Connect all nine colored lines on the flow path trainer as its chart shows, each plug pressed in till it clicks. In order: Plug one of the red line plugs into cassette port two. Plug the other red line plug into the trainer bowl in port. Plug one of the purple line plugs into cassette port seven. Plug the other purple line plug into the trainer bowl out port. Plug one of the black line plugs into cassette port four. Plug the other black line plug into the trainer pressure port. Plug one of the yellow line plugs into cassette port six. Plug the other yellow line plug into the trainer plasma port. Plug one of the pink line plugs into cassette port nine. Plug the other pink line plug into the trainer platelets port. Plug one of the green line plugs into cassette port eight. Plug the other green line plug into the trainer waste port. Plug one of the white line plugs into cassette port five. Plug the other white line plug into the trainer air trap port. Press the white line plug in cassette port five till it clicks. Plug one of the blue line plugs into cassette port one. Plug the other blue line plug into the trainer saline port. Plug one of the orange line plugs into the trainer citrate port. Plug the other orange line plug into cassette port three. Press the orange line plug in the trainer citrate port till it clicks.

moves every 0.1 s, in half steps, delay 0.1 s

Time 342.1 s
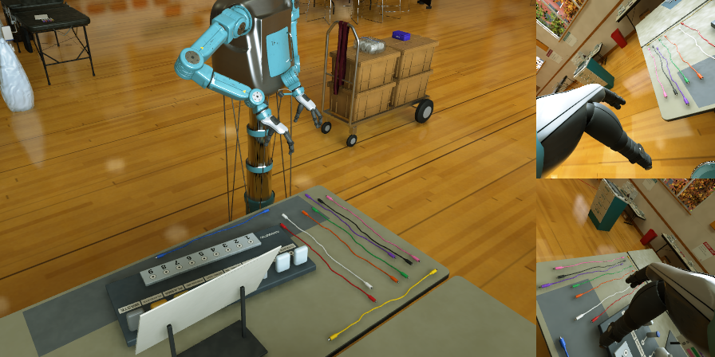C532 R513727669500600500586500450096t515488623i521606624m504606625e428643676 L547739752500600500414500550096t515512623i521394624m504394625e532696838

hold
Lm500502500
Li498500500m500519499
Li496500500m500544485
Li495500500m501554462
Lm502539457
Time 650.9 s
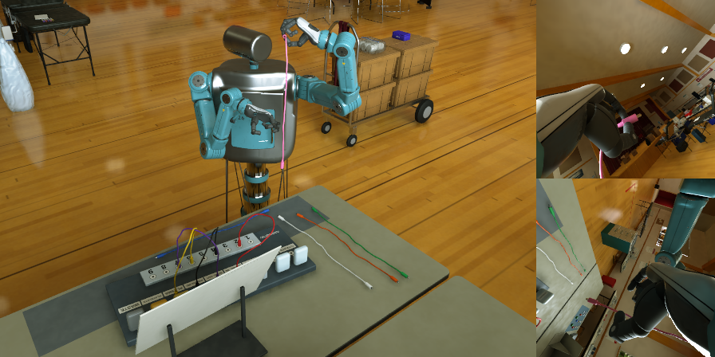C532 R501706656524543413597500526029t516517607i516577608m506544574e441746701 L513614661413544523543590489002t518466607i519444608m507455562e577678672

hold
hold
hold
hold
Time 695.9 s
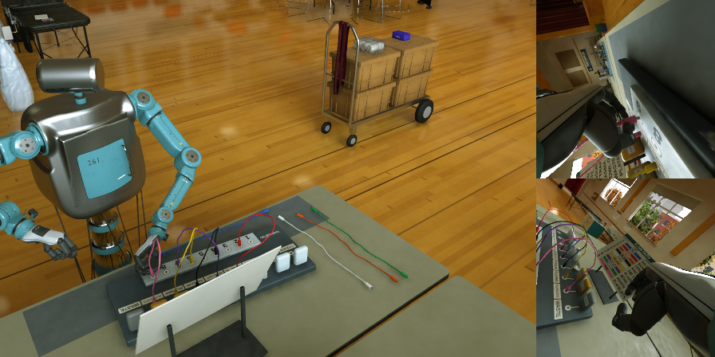C532 R352740514536593489589462474010t517530606i518565608m506544574e246691544 L398797559541553426587501549001t516465606i519444608m507455563e420742669

L502504504506500502500
hold
hold
hold
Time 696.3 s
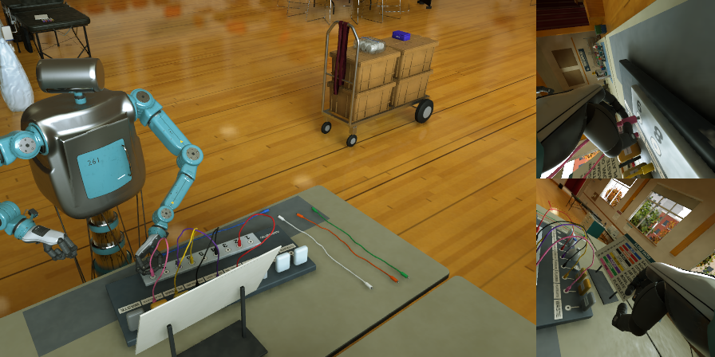C532 R352740514536593489589462474010t517530606i518565608m506544574e246691544 L398797559540557428587500549001t517465606i519443608m507455563e422739667

hold
hold
hold
L502508502t504482489i504518487
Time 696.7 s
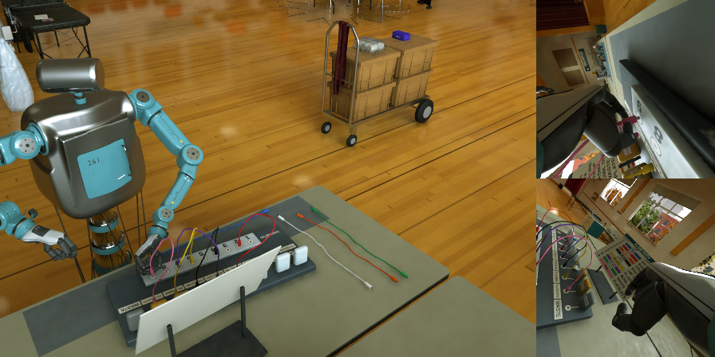C532 R352740514536593489589462474010t517530606i518565608m506544574e246691544 L398797559540557428587501549001t517465606i519443608m507455563e422739667

L504510504t504480489i504519486
L504514506t504480488
L504516506
L505516508
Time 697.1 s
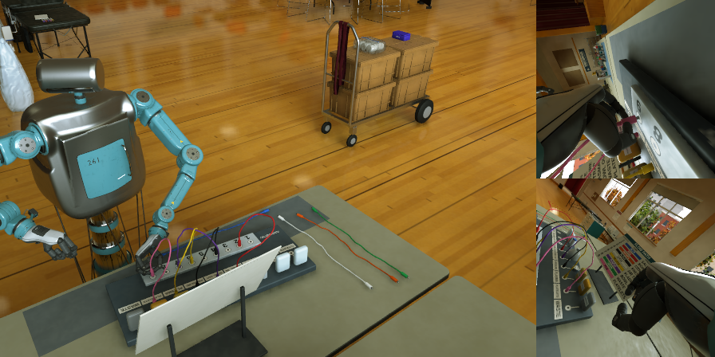C532 R352740514536593489589462474010t517530606i518565608m506544574e246691544 L398798559540557428587501549001t517465606i518443608m507455563e422739667

L505516508
L507516508
L507516508502498500500
L507520508
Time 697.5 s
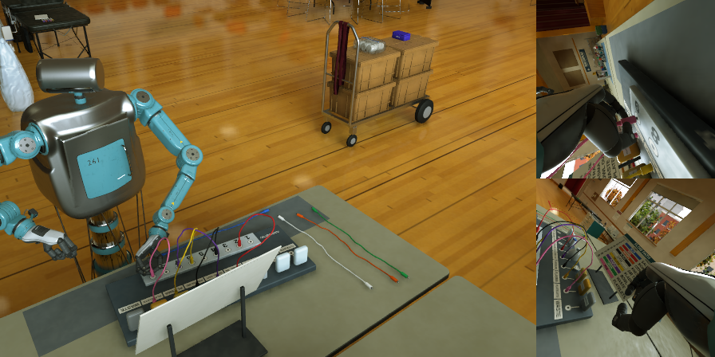C532 R352740514536593489589462474010t517530606i518565608m506544574e246691544 L398798559540557428587501549000t516464606i518443608m507455563e421740667

L507522508
L506522506
L504518506
hold
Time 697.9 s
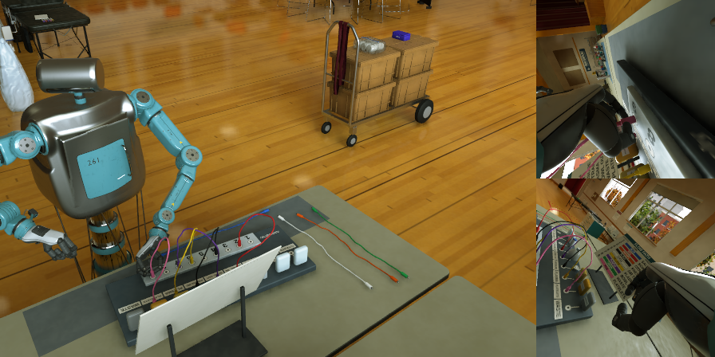C532 R352740514536593489589462474010t517530606i518565608m506544574e246691544 L399799559540557428587501549000t516464606i518443608m507455563e421740667

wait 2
Lt505481490i505520485
L504514506
L502506504
L502498504t504487494i503514491
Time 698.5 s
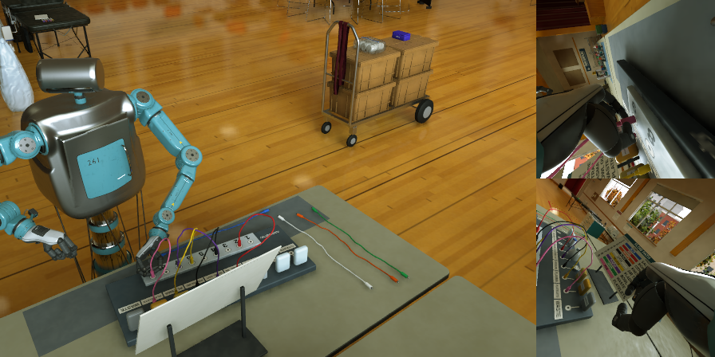C532 R352740514536593489589462474010t517530606i518565608m506544574e246691544 L399799559540557428587501549000t516464606i518443608m507455563e420740667

Lt501497498i501504498
L502498502t500501500i500499500
Lt499502500i500499500
Lt499502500i499498499
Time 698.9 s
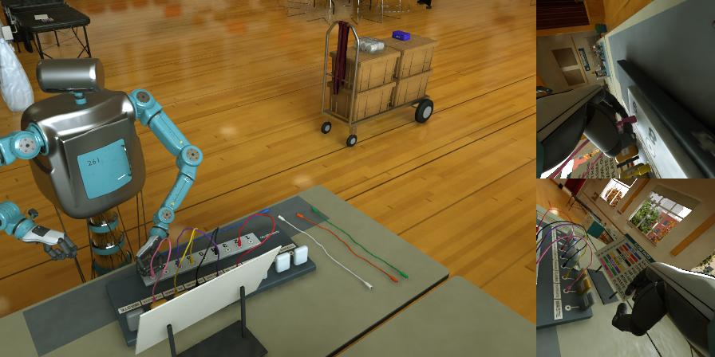C532 R352740514536593489589462474010t517530606i518565608m506544574e246691544 L399799560540557429587501549002t517465606i518442609m507455563e421740667

Lt500503501i500498499
L500500500t500505501i499494499m500501503
Lt501502499m500501507
Lt501501499i500497500m500502507
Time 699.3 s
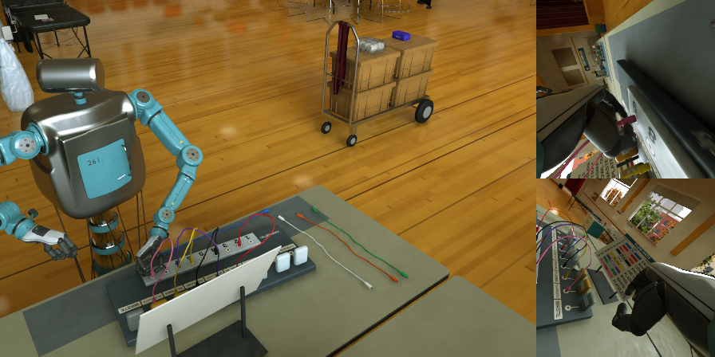C532 R352740514536593489589462474010t517530606i518565608m506544574e246691544 L399799560540557429587500549008t516469607i518438608m507455564e421740667

Lm500500506
L498500502i500501500m500500504
L496498506m499500503
L493494513
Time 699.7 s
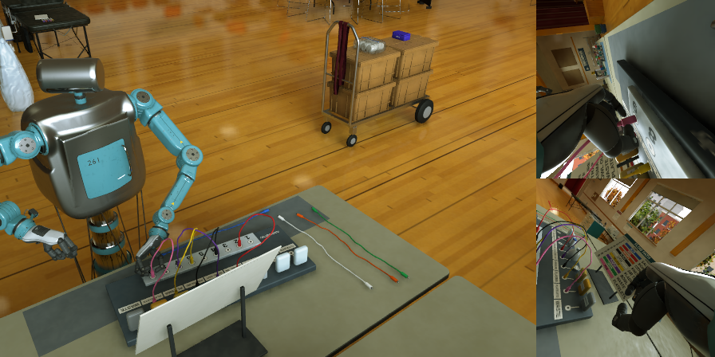C532 R352740514536593489589462474010t517530606i518565608m506544574e246691544 L399799560540557429587500549009t517470606i518435608m507457572e421740667

L488486523m500500501
L482476533
L477460542
L475442544
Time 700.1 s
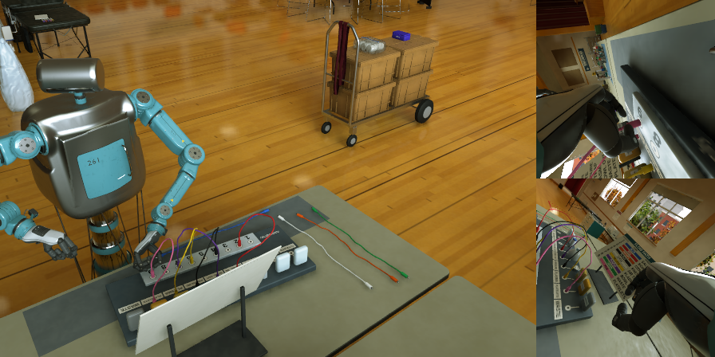C532 R352740514536593489589462474010t517530606i518565608m506544574e246691544 L396796565540557429587500549009t517470606i518436608m506457574e423740672

L479424538
L482410529
L486406523
L489412519
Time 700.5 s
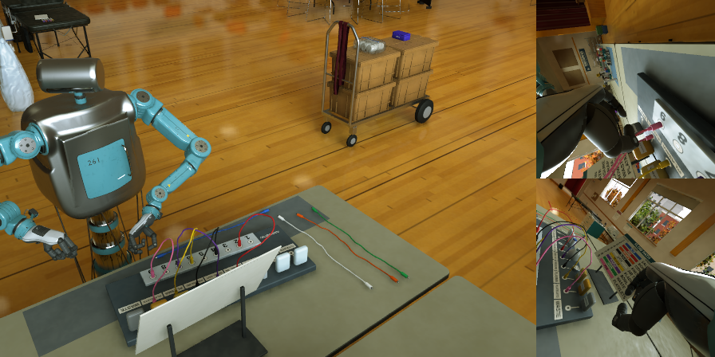C532 R352740514536593489589462474010t517530606i518565608m506544574e246691544 L392783572540557429587500549009t517470606i518436608m506457574e429735678

L493434513
L494458506
L498482502
hold
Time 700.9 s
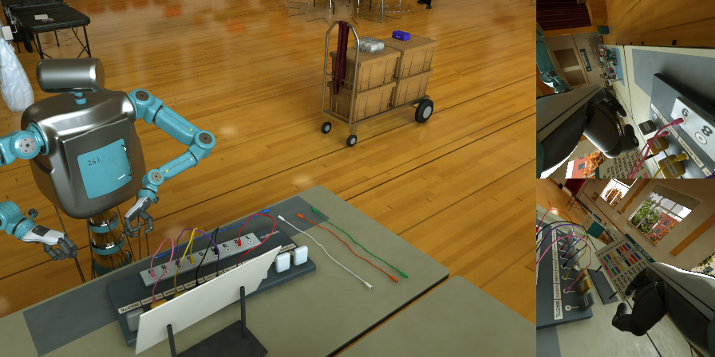C532 R352740514536593489589462474010t517530606i518565608m506544574e246691544 L390766576540557429587500549009t517470606i518436608m506457574e434728678

hold
hold
L500488500
L500472500
L500446500
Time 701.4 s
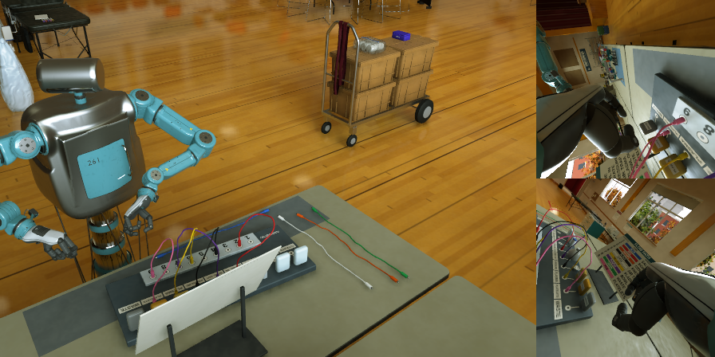C532 R352740514536593489589462474010t517530606i518565608m506544574e246691544 L390765576540557429587501549009t517470606i518436608m506457574e434728678

L500426500
L506414506502496504500
L517416513507490510500
L532434526511484517500
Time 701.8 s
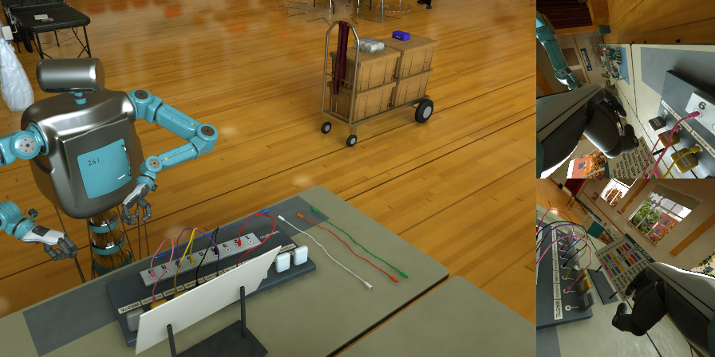C532 R352740514536593489589462474010t517530606i518565608m506544574e246691544 L390753576540557429587501550009t517470606i518436608m506457574e438719676

L549456539513480521500t500503500i500497500
L562476554516476525500t500504500i500496500e524460562
L570488561518476527500
L573494567518476527500
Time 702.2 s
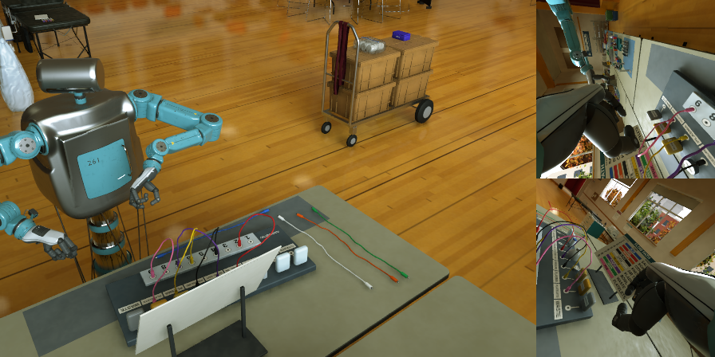C532 R352740514536593489589462474010t517530606i518565608m506544574e246691544 L399741585540570441578508562013t517473606i518433608m506457574e443710684

L575494569516474527500
L575494575516474527500
L574494579518474525500
L566494588518476525500
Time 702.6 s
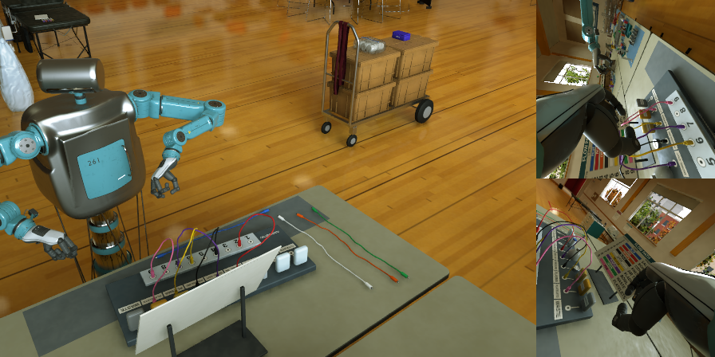C532 R352740514536593489589462474010t517530606i518565608m506544574e246691544 L415740600534584457563514577015t517474606i518432608m506457574e445703704

L559494594518476527500
L551496599518476527500
L545498601518476525500
L541496603518476525500
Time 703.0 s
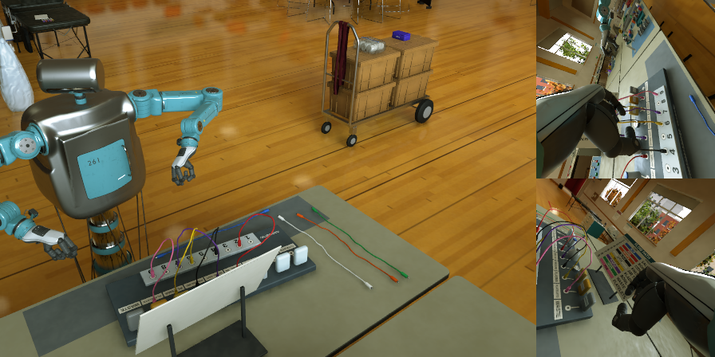C532 R352740514536593489589462474010t517530606i518565608m506544574e246691544 L426739618525592471548515587015t517474606i518432608m506457574e440697725

L537496606518474527500
L535498606518474527500
L535498606518476527500
L537498606518476527500
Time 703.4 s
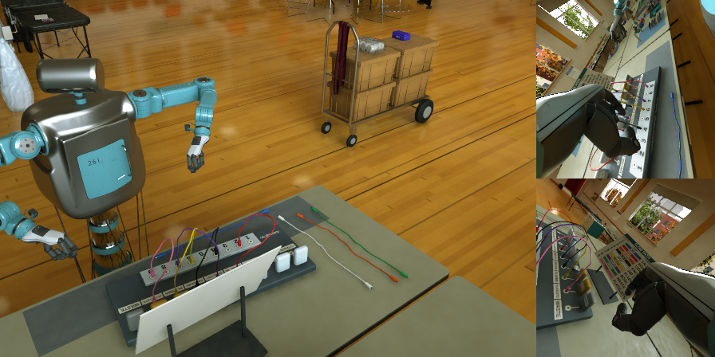C532 R352740514536593489589462474010t517530606i518565608m506544574e246691544 L434738643509599487526510596015t517474606i518432608m506457574e429692743

L537498602520476527500
L534500592518478525500
L529500578515480521500
L520500557511486515500
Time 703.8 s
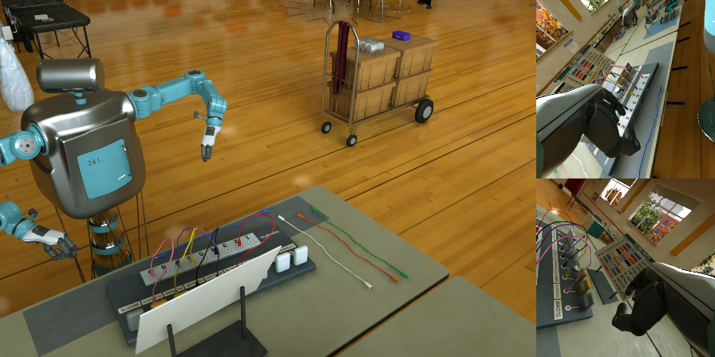C532 R352740514536593489589462474010t517530606i518565608m506544574e246691544 L440738663493600498510503600015t517474606i518432608m506457574e419689753

L512500535507492510500
L505500518
hold
L500500500502500500500
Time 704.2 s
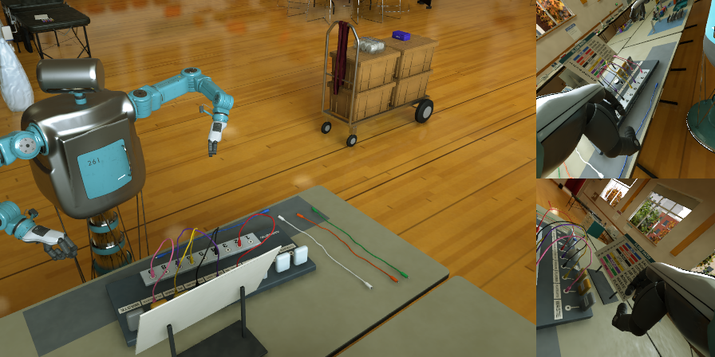C532 R352740514536593489589462474010t517530606i518565608m506544574e246691544 L443737674483598502500498600015t517474606i518432608m506457574e416688756

hold
hold
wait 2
L502502500
hold
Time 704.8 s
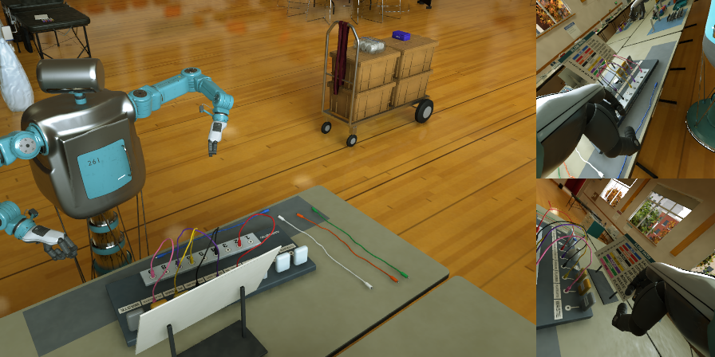C532 R352740514536593489589462474010t517530606i518565608m506544574e246691544 L443737674483598503500497600015t517474606i518432608m506457574e416688756

hold
hold
B500502499
B499506496
B498512491
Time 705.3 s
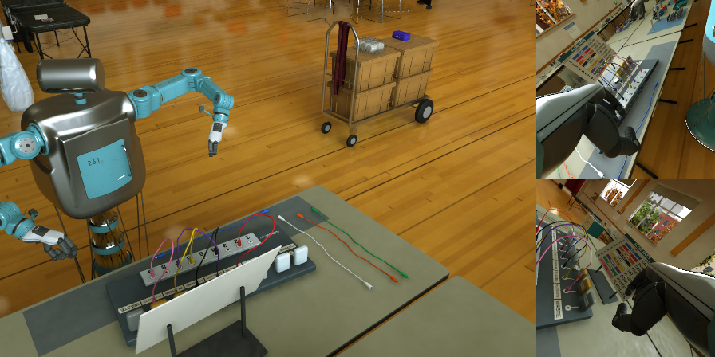C532 R352740514536593489589462474010t517530606i518565608m506544574e246691545 L444738674483598503500497600015t517474606i518432608m506457574e416688756

B497518485
B497525480
B496531476
B495537472
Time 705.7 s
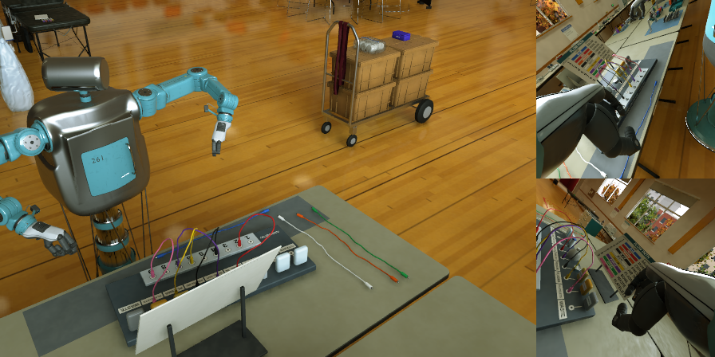C532 R350740519536593488588462470010t517530606i518565608m506544574e245691554 L448738675483598504505497600015t517474606i518432608m506457574e424688758

B495542468
B494547464
B494552460
B494557456
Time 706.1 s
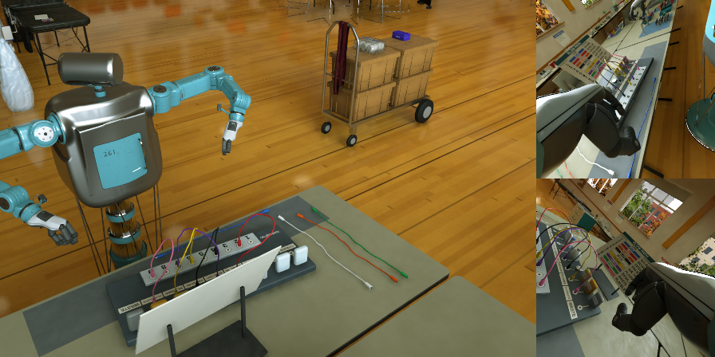C532 R348740532534593485584462462010t517530606i518565608m506544574e246691577 L460738678484598506514497599015t517474606i518432608m506457574e444688763

B493560453
B493563451
B493566449
B493569447
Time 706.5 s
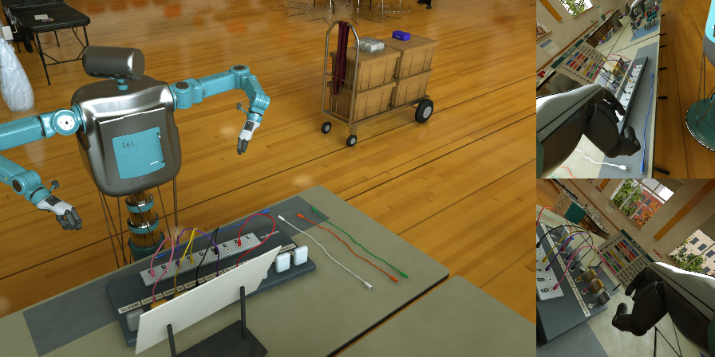C532 R345740551532593480578462451010t517530606i518565608m506544574e251691609 L477738679484598508528497596015t517474606i518432608m506457574e473688765

B492570446
B492571445
B493572444
B493573444
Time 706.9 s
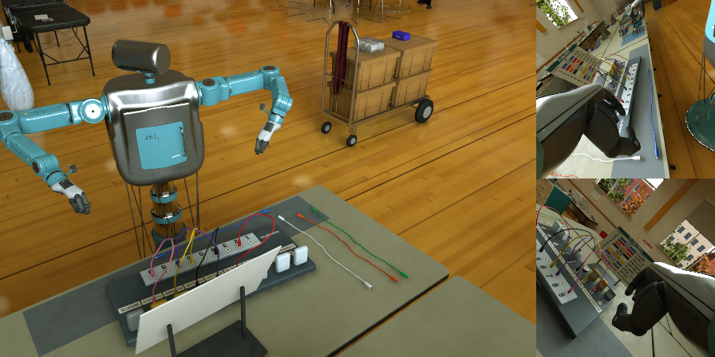C532 R346740573528593475569462438010t517530606i518565608m506544574e263691646 L497738678486598510543497590015t517474606i518432608m506457574e508688764

B493572445
B492570446
B493568447
B493566448
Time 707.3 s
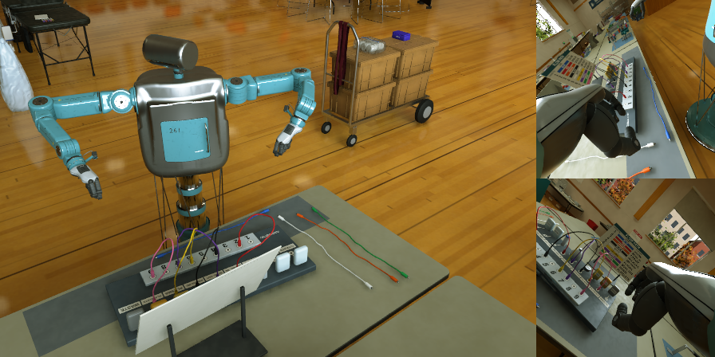C532 R351740595523593470558462428010t517530606i518565608m506544574e281691681 L518738673488598513558497581015t517474606i518432608m506457574e542688756

B493564450
B493561453
B493557457
B494552460
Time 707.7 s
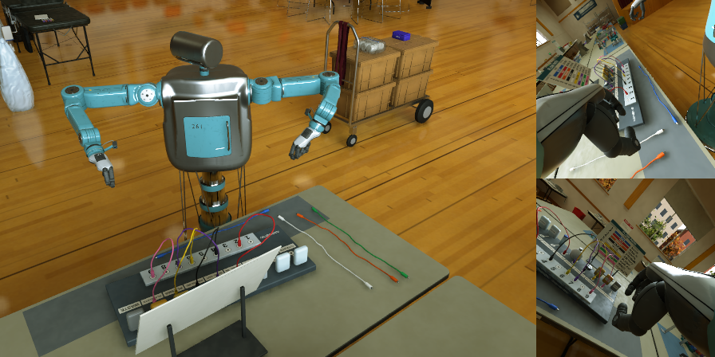C532 R358740614519593467546462420010t517530606i518565608m506544574e302691710 L535738666490598514570497572015t517474606i518432608m506457574e572688744

B494547463
B495542467
B495537472
B496531476
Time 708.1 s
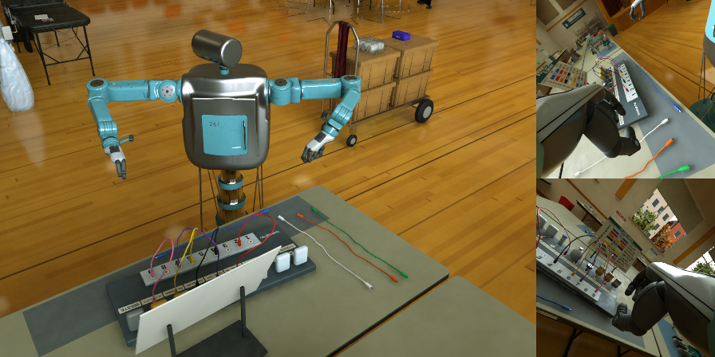C532 R365740626515593466537462415010t517530606i518565608m506544574e321691729 L546738659491598515577497564015t517474606i518432608m506457574e593688732

B497525480
B497519485
B498513490
B499507495
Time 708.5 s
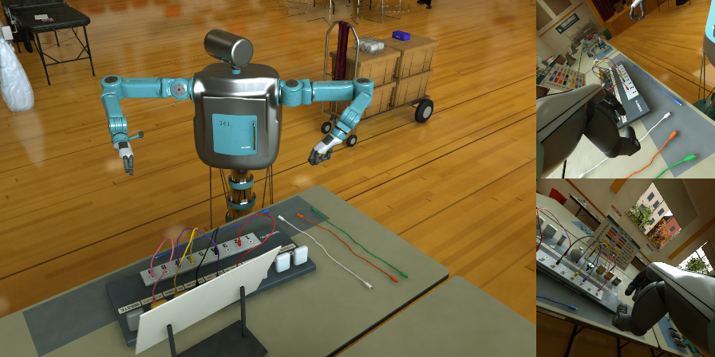C532 R370740634512593465531462413010t517530606i518565608m506544574e332691739 L553738654493598516581497558015t517474606i518432608m506457574e603688725

hold
hold
hold
hold
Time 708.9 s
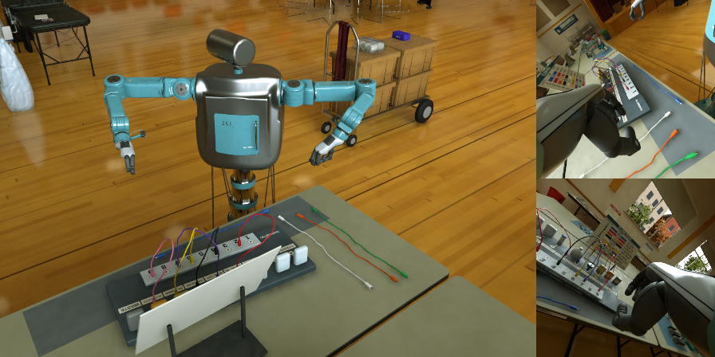C532 R371740635512593464530462412010t517530606i518565608m506544574e334691740 L554738653493598516582497558015t517474606i518432608m506457574e605688724

hold
hold
hold
L500510506
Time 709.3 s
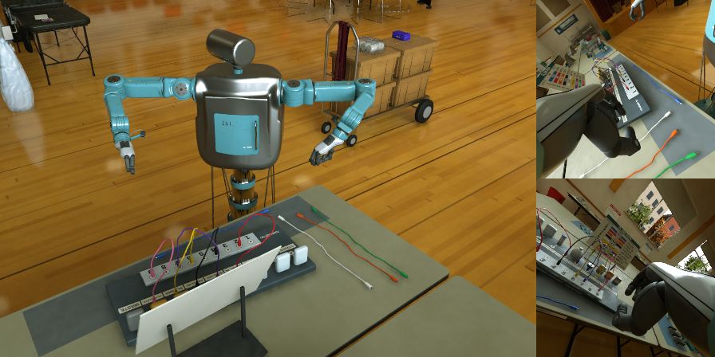C532 R371740635512593464530462412010t517530606i518565608m506544574e334691740 L554738654493598516582497558015t517474606i518432608m506457574e605688724

L503524514500502500500
L504546528500504500500
L505564540500508500500
L508582552500510500500
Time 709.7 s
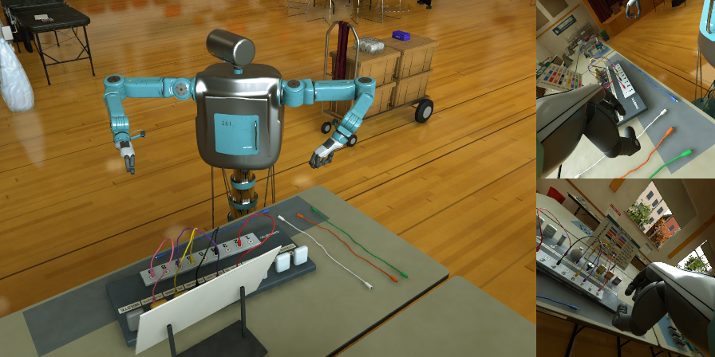C532 R371740635512593464530462412010t517530606i518565608m506544574e334691740 L555745658493598516583497556015t517474606i518432608m506457574e605687726

L508592556500512500500
L508598556500510500500
L507602550500508500500
L504606536500506500500
